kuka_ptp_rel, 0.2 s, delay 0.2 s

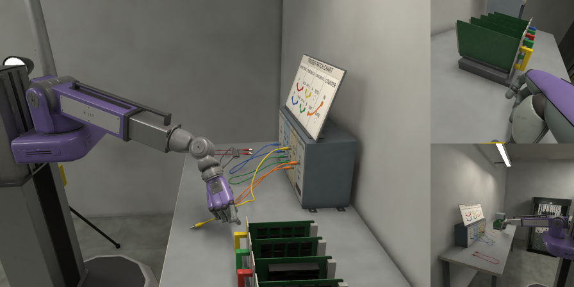R joints 25 77 123 -35 -44 91, 680 -363 51, 43 0 -90, 0 -100 0, 40, tips 6 2 115, 16 79 105, 6 36 86, -8 32 78, -18 32 70. Torso joints 704. Base. Camera 638 -1113 589, -2 93 -37, 100 0 -5

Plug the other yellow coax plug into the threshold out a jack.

GRIP(45.2)
SET_thumb({thumb_x -1.2, thumb_y -2.1, thumb_z 1.5})
